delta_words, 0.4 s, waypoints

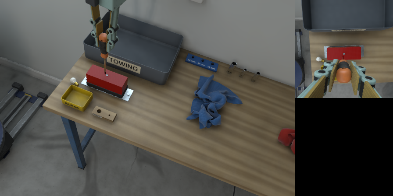R -76 559 615, 0 100 0, 87 0 -50, 32. Camera 825, 10 81 57, 99 -12 0

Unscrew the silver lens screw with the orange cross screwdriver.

R right 5 down 4 away 4 ccw 1 close 10
